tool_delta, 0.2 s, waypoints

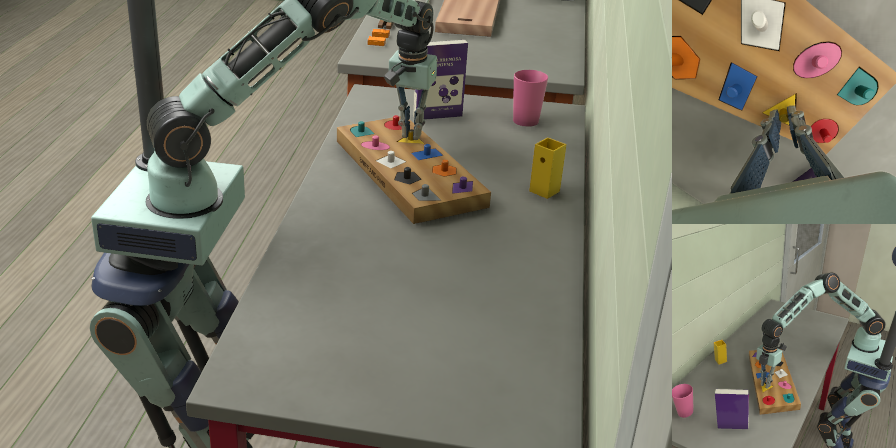R 181 976 2046, 4 100 8, -92 0 39, 14. Base. Camera 1949, 0 52 86, 100 -1 0

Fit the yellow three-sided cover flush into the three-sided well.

R500500501500500500511 B500500500
